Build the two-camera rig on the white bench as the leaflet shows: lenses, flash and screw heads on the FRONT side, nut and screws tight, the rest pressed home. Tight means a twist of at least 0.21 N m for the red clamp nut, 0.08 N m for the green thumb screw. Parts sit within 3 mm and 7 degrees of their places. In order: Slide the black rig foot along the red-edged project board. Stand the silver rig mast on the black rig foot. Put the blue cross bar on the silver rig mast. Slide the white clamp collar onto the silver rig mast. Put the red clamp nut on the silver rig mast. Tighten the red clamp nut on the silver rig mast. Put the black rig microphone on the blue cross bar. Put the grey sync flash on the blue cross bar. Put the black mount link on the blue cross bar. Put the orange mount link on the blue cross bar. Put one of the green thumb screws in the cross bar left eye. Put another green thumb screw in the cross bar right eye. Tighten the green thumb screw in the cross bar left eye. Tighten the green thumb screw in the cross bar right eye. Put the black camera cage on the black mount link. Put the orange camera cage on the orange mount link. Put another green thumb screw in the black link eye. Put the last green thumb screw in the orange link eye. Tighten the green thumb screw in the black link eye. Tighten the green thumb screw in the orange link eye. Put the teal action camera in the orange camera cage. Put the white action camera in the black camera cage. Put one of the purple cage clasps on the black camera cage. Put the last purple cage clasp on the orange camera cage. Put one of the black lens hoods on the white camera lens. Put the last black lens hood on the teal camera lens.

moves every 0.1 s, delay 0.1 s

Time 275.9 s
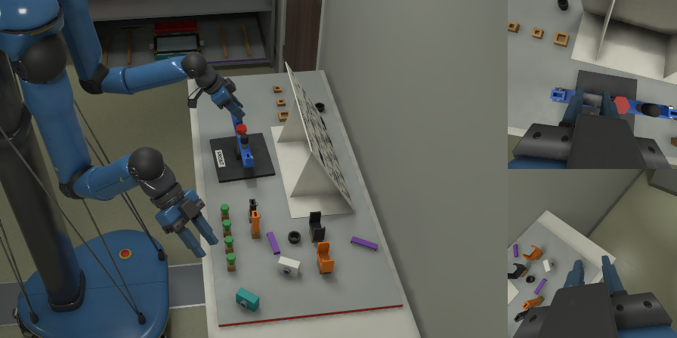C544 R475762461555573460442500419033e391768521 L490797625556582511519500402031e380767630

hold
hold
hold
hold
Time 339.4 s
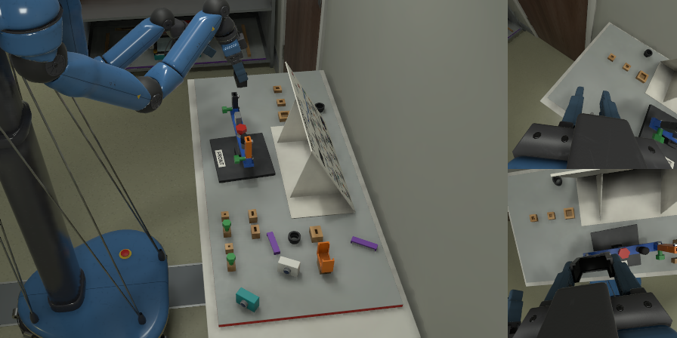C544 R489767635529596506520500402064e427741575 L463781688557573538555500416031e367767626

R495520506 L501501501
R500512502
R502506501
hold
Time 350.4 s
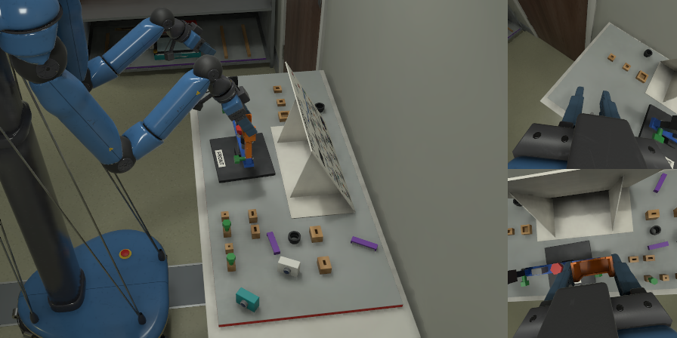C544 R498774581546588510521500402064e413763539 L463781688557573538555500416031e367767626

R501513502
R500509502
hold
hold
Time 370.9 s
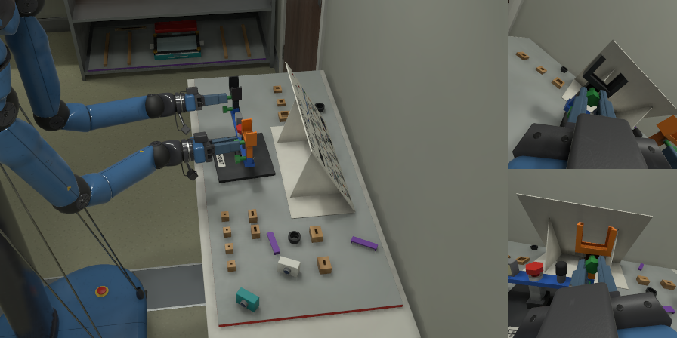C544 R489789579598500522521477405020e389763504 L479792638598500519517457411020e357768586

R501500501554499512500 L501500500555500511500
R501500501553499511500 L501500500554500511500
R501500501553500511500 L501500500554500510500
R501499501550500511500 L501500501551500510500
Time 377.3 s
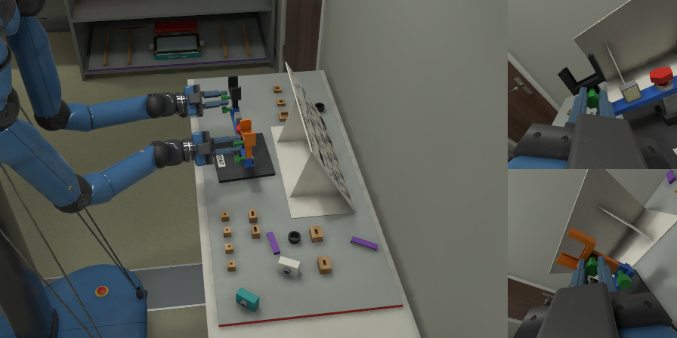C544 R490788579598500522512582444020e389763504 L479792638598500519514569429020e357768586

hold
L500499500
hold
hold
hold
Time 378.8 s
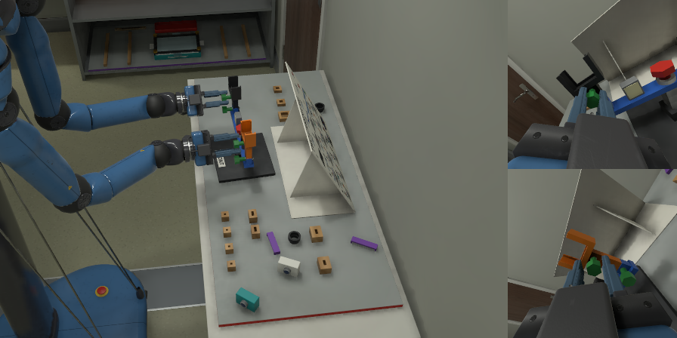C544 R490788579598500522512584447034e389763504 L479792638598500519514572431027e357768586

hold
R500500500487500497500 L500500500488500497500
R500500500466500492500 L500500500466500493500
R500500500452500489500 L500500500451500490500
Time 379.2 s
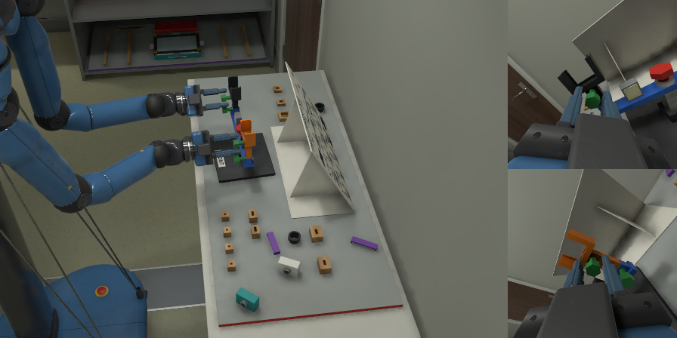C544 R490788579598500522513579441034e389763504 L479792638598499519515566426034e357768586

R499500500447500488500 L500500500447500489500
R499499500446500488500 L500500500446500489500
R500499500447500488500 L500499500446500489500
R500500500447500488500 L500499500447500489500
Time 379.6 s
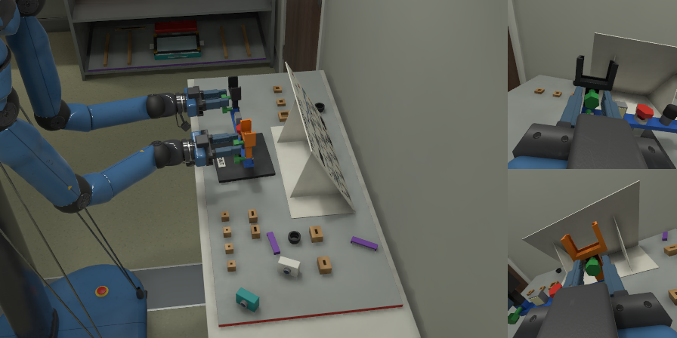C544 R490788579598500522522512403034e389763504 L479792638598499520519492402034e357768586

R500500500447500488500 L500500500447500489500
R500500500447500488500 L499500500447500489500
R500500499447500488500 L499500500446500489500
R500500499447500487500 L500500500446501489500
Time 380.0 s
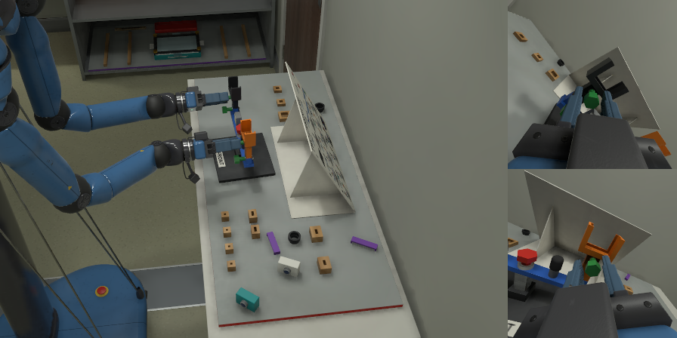C544 R490788579597500522515427433034e389763504 L479792638598499520510415448034e357768586

R500500500446500487500 L500499500447501489500
R500499500446500488500 L500499500447500489500
R500499500447500488500 L500500500446500489500
R500500500447500488500 L500500500446500489500
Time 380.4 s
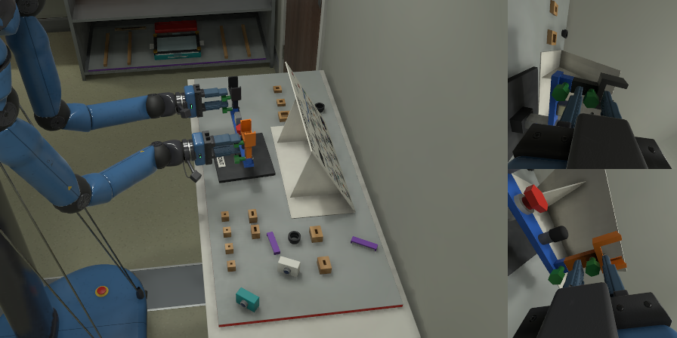C544 R490788579597500523500400498034e389763504 L479792638598499519496402517034e357768586

R500500500447500487500 L500499500447500489500
R499499500447500487500 L500499500447500489500
R500500500447501488500 L500500500446500489500
R500500500447501488500 L500500500446500489500
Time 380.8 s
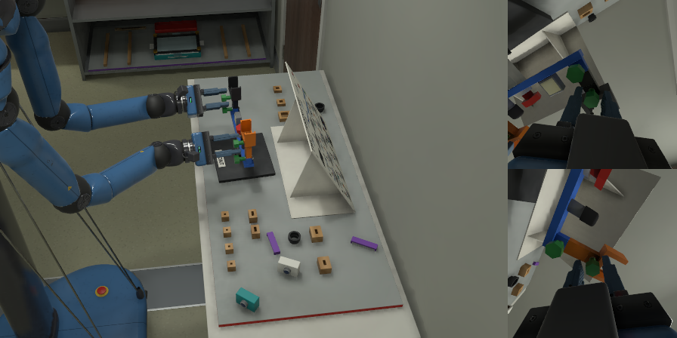C544 R490788579597500523483432571034e389763504 L479792638598499520483447583034e357768586

R500499500447500488500 L500500500447500489500
R499499500458500490475 L499499500459500492475
R500500500480500495500 L499499500480500496500
R500500500
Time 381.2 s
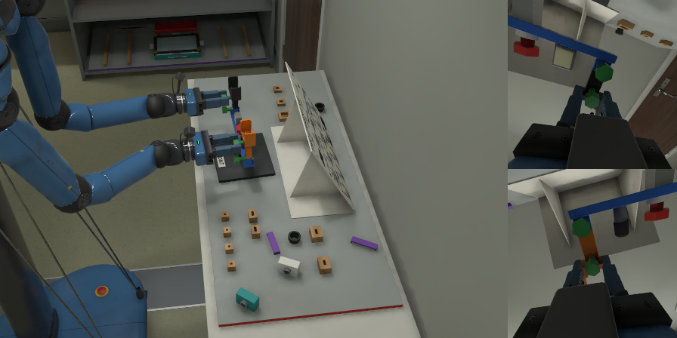C544 R490788579598500522478501598034e389763504 L479792638598500520481520596034e357768586

hold
hold
hold
hold
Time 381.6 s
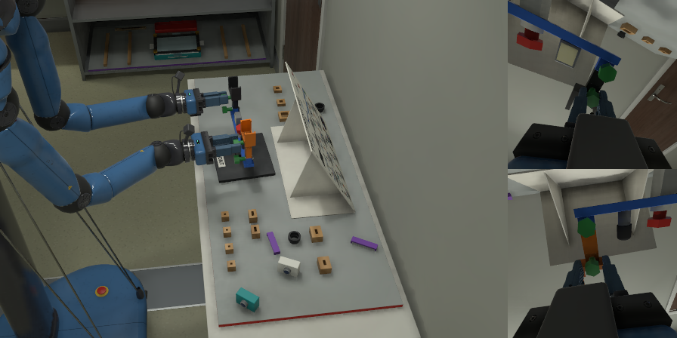C544 R490788579598500522478505597034e389763504 L479792638598499520481525595020e357768586

hold
hold
hold
R500500500512500503500 L500500500512500503500
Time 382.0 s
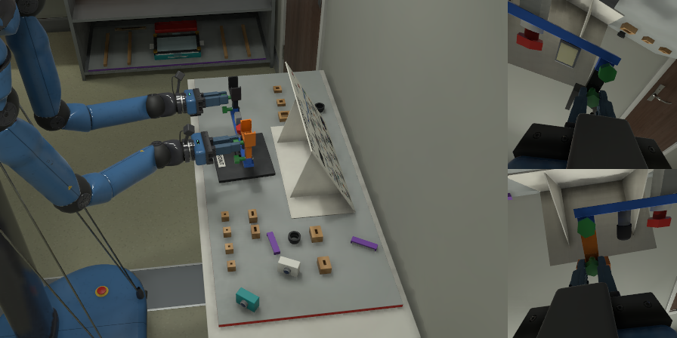C544 R490788579598500522478505597020e389763504 L479792638598499520481525595020e357768586

R500500500534500508500 L500500500534500507500
R500500500548500511500 L500500500549500510500
R500500500552500512500 L500500500553500511500
R500500500553500512500 L500500500553500511500
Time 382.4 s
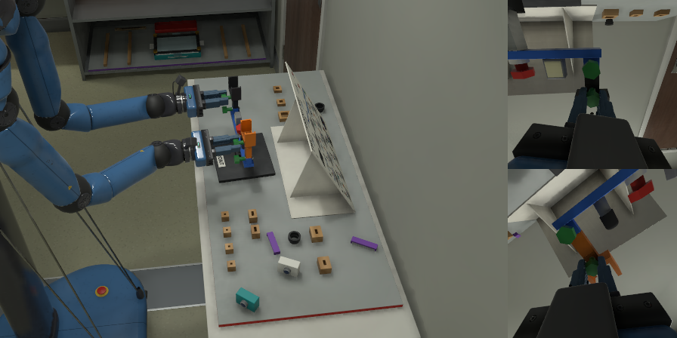C544 R490788579598500522481452585020e389763504 L479792638598500520481470593020e357768586

R500500500554499512500 L500500500553500511500
R500500500554499513500 L500500500554500511500
R500500500553500513500 L500500500554500511500
R499500500553500513500 L500500500554500511500
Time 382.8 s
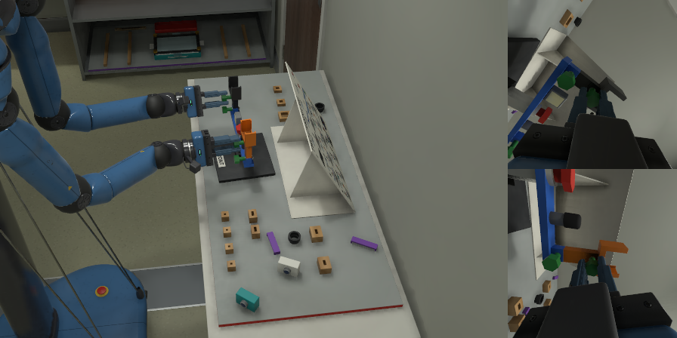C544 R490788579598500522495403522020e389763504 L479792638598499519491409541020e357768586

R499500500553499512500 L500499500554500511500
R500500500553499512500 L500499500553500511500
R500500501554499513500 L500499500553500511500
R499499501554499513500 L500499500554500511500
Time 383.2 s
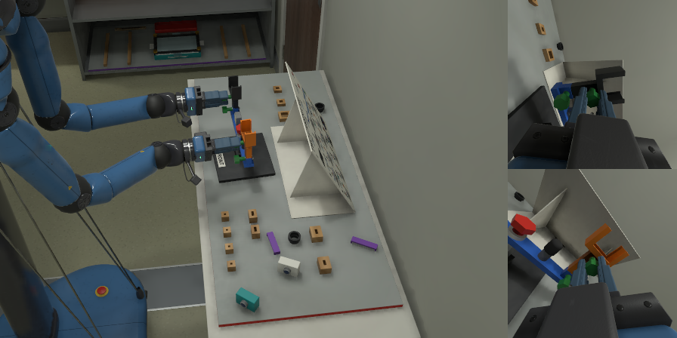C544 R490788579598499522512418444020e389763504 L479792638598500519508408461020e357768586

R499499501553500512500 L500499500554500510500
R500499500553500512500 L500499500554500510500
R500499500553499512500 L499498500554500510500
R499499500554499512500 L499498500554500511500
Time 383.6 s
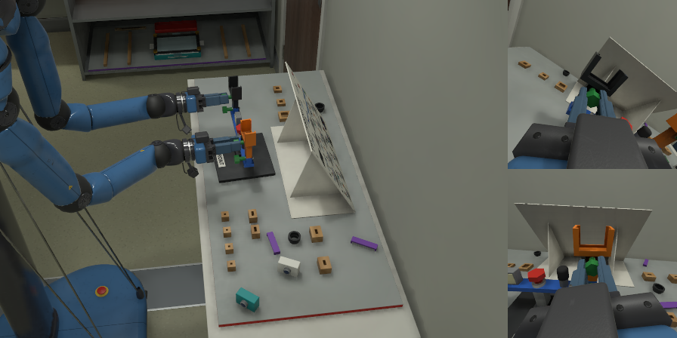C544 R490788579598500522521488403020e389763504 L479792638598500519518468407020e357768586

R499499500554499512500 L500498500554500511500
R499499500553500511500 L500498500553500510500
R499499500553500511500 L500498500553500510500
R500498500541499509500 L500499500542500507500
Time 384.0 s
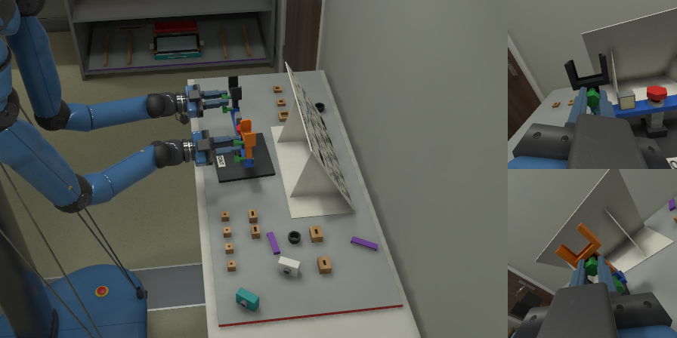C544 R490789579598500522516565426020e389763504 L479792638598500519517549414020e357768586

R500499500520499504500 L500499500520500503500
hold
hold
R500499500500500499514 L499498500500500499514
hold
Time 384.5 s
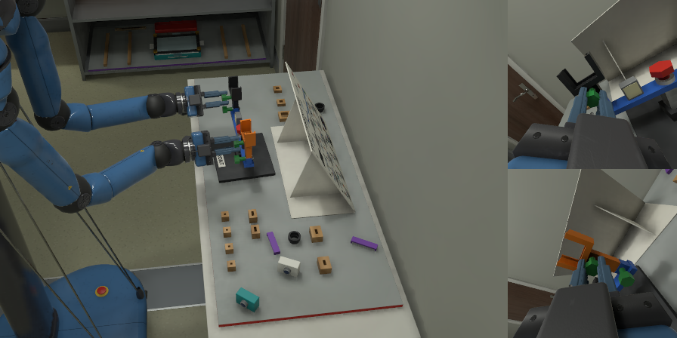C544 R490789579598500522512584447020e389763504 L479792638598500520514571431020e357768586

L500499501
hold
hold
hold
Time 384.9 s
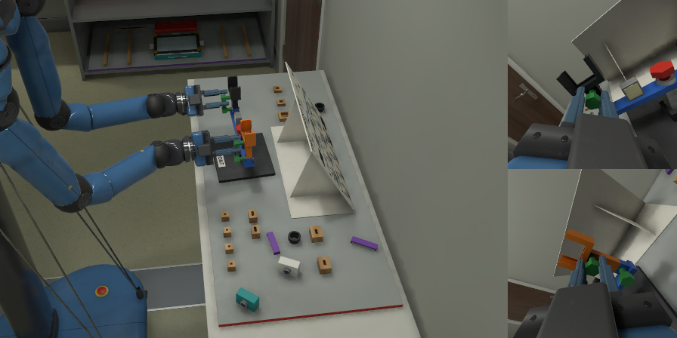C544 R490788579598500522512584447032e389763504 L479792638598499519514571431034e357768586

R500500500496500499500 L500500499497500500500
R500500500477500495500 L500500499477500496500
R499499500456500490500 L500500500455500491500
R499500499446500488500 L499500500446500489500
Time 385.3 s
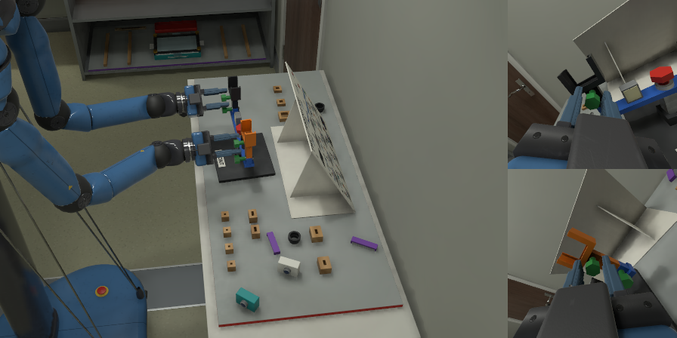C544 R490788579598500522515574435034e389763504 L480792638598500519516560421034e357768586

R500500500444500487500 L499499500444500488500
R500500500445500487500 L500500500444500488500
R500500500445500487500 L500500500444500489500
R500500500444500488500 L500500500444500489500
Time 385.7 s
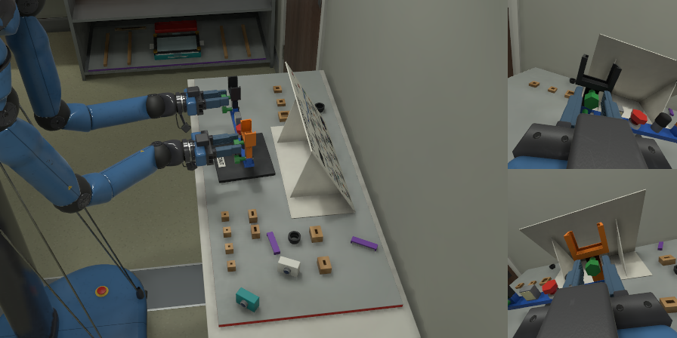C544 R490788579597500522522498403034e389763504 L479792638598499520519478404034e357768586

R500499500444501487500 L500500500444500489500
R500499500445500487500 L500499500444500488500
R500500500445500487500 L500499500445500488500
R500500499444500487500 L500500500445500489500
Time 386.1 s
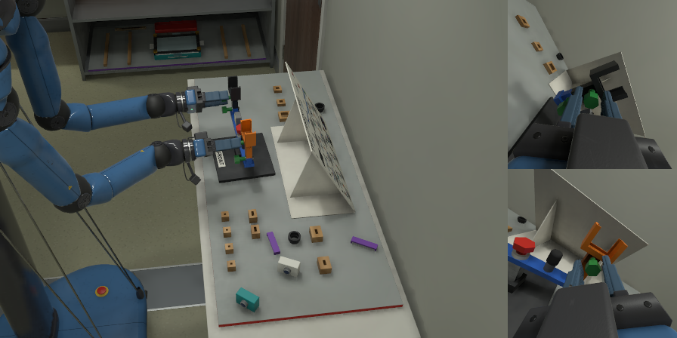C544 R490788579597500523514422439034e389763504 L479792638598500520509411455034e357768586

R500500500444501487500 L500500500444500489500
R499499500445501487500 L499499500444500488500
R499499500445500487500 L499499500444500488500
R500500500444500488500 L500500500444500488500
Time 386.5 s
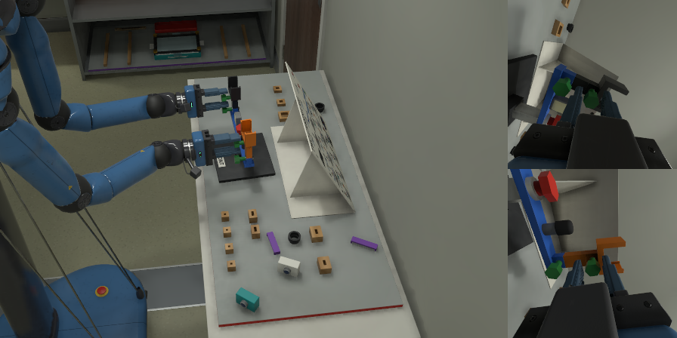C544 R490788579598500522495402519034e389763504 L479792638598500520492408537034e357768586

R500500500444500487500 L500500500444500488500
R500499500444500487500 L500500500444500489500
R500500499445500487500 L500499500444500489500
R500500500445500487500 L500499500444500488500
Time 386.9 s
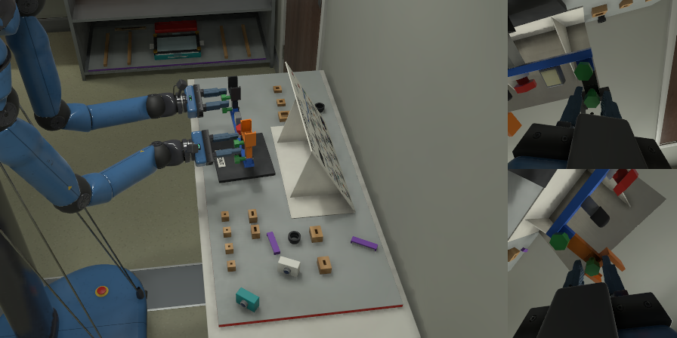C544 R490788579597500522480452586034e389763504 L479792638598500520481470594034e357768586

R500500500444500487500 L500500499444500488500
R500499500444500487500 L500500500444500489500
R500499500445501487500 L500500500445500489500
R500500500445501487500 L500499500445500488500
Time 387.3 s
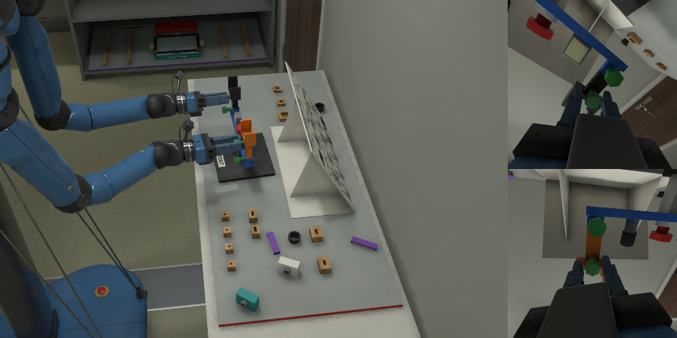C544 R490788579597500523479536591034e389763504 L479792638598500520484554583034e357768586

R499500500448500488475 L500499500448500489475
R499499500468500493500 L500500500468500494500
R500499500489500498500 L499500500489500498500
hold
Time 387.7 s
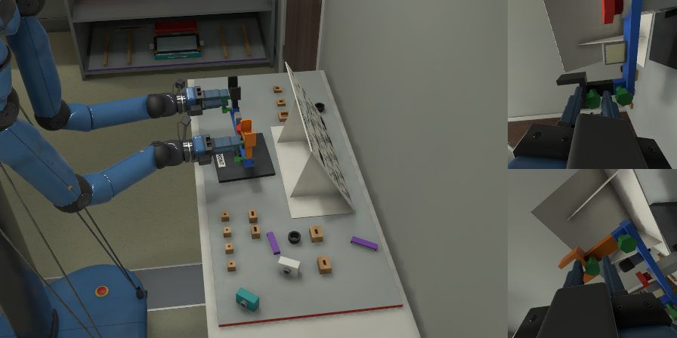C544 R490788579598500522490588546034e389763504 L480792638598500520495596528034e357768586

hold
hold
R500500500504500501500 L500499500504500501500
R500500499522500505500 L500499500521500504500
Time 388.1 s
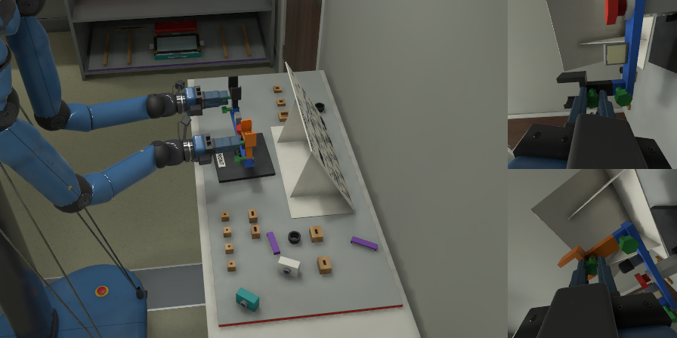C544 R490788579598500522490589544020e389763504 L479792638598500520495596526020e357768586

R499500499540500509500 L500500500540500508500
R499500500548500511500 L500500500548500510500
R500500500550500511500 L500499500550500510500
R500500500550500512500 L500499500550500510500
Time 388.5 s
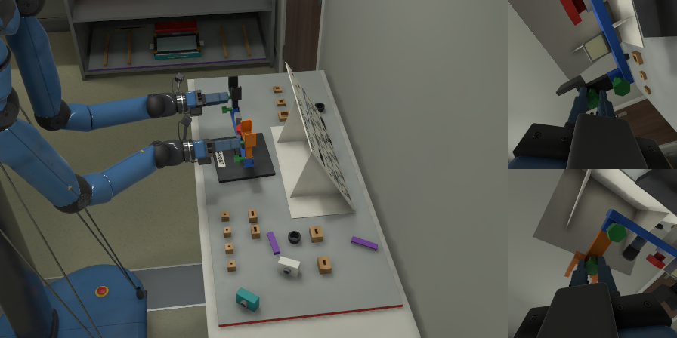C544 R490788579598500522482555582020e389763504 L479792638598500520486570570020e357768586

R500500500550499512500 L500500500549500510500
R500500500550500511500 L500500500549500510500
R500500500550500511500 L500499500550500510500
R500500501550500512500 L500499500550500510500
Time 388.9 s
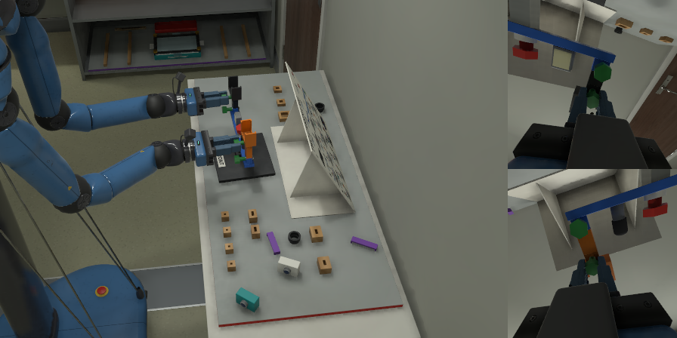C544 R490788579598500522478479595020e389763504 L480792638598500519481501598020e357768586

R500500501550499512500 L500500500550500510500
R500500501550499511500 L500500500550500510500
R500500500550500511500 L500499500550500510500
R500500500550500512500 L500499500550500510500
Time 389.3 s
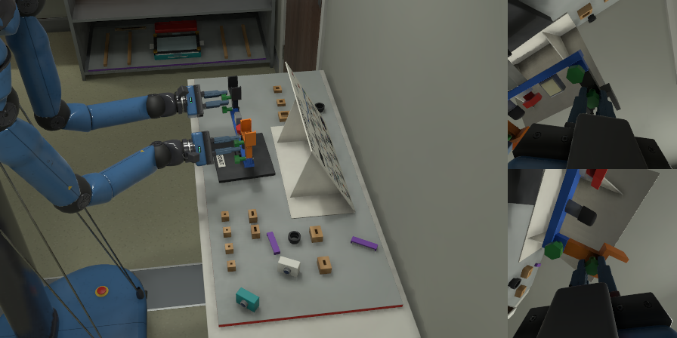C544 R490788579598500522489411545020e389763504 L479792638598500520487423563020e357768586

R500499500550499512500 L500499501550500510500
R500499500551500511500 L500499501550500510500
R500499500551500511500 L500499500550500510500
R500499501550500511500 L500499500549500510500
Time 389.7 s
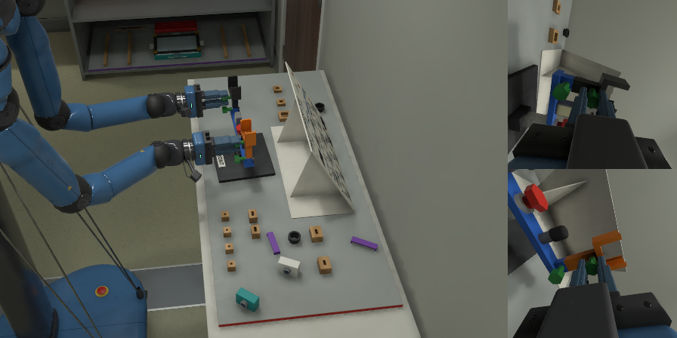C544 R490788579598500522505402479020e389763504 L479792638598500520500400501020e357768586

R500499500550500511500 L500499500550500510500
R500499500550499511500 L500499500550500510500
R500499500550499511500 L500499500550500509500
R500499500550500511500 L500499500550501510500
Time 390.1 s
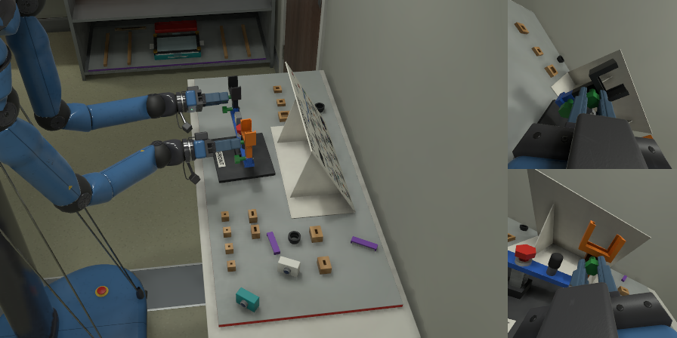C544 R490788579597500522519446418020e389763504 L480792638598500520514428432020e357768586

R500499500550500511500 L500499500550500510500
R499499500550500511500 L500499500550500510500
R499499500551500511500 L499499500549500510500
R500499500551500511500 L499499500549500509500
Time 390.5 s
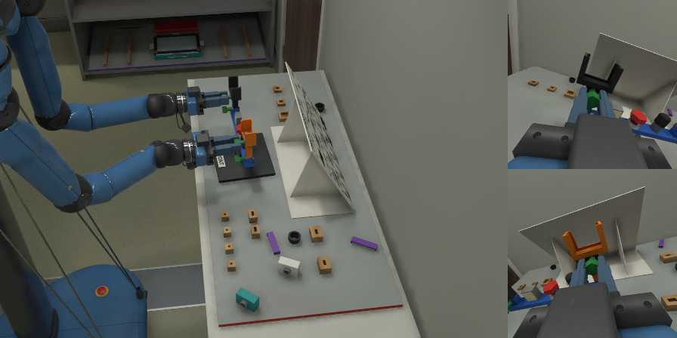C544 R490788579598500522521521405020e389763504 L480792638598500519519497402020e357768586

R500499500547500510500 L500499500547500509500
R500499500529499506500 L500499501529500506500
R499499501510499502500 L499499501510500502500
L499499501
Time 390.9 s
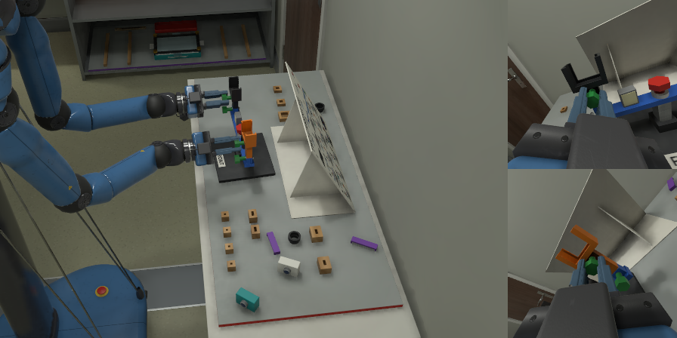C544 R490788579598500521514575436020e389763504 L480792638598500519515556419020e357768586

hold
R499499502
R499499501
R500500500500500500510 L499499502501499500510
hold
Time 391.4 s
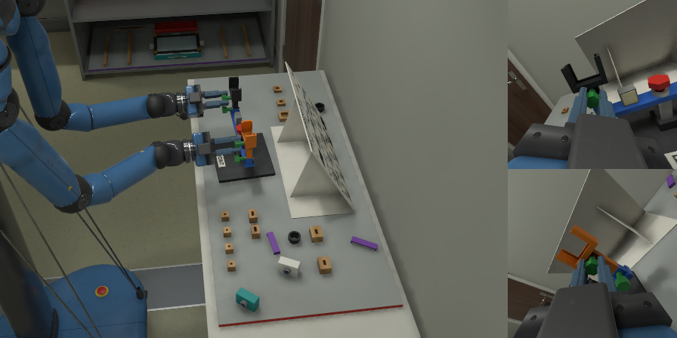C544 R490788578598500521514576437020e389763504 L480792638598500519515557419020e357768586

hold
hold
R498500499500499500510 L497500500
R488500496 L485500497
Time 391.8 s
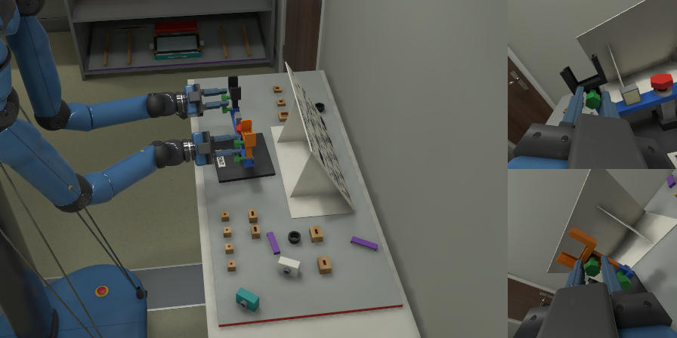C544 R490788579598500522514576437037e389763504 L479792639598500519516558420030e357768586

R478500491500500501500 L472497497499500499500
R480501481499500505500 L465489505495504499500
R487503472497500509500 L464482515491507501500
R494505466496500512500 L467481522488506503500
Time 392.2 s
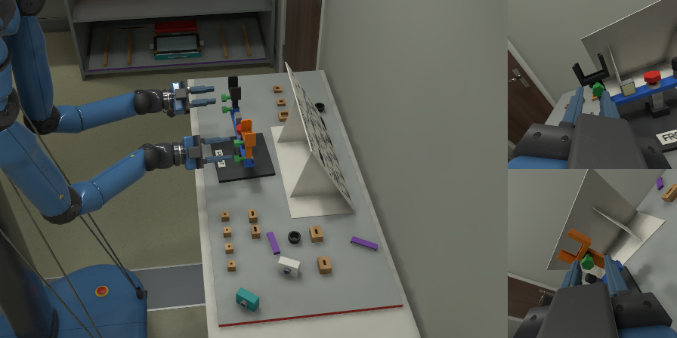C544 R483789573597506522510576436041e384765497 L467789640599501516513554417030e351767581

R500507461496500516500 L471481527485503508500
R504508457496500518500 L474479532483499512500
R506508455495499518500 L475479534482493513500
R507508452494499519500 L476480535482485514500
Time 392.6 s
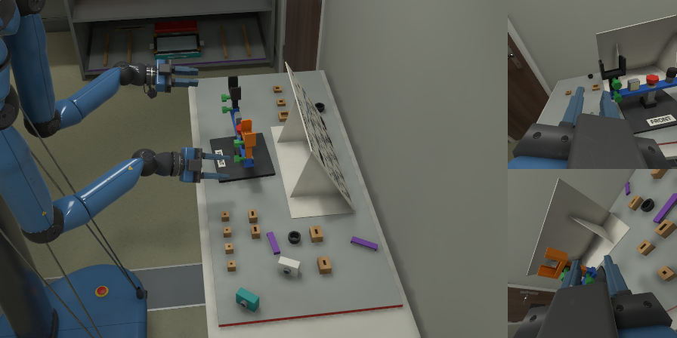C544 R483792555593531521492572431041e376768484 L454780652598517512505534406030e352767578

R508508450494499521500 L477481536483479513500
R509509446494499522500 L477481536484473510500
R510510443494499523500 L478481534485468507500
R510510443494499524500 L480482531488465503500
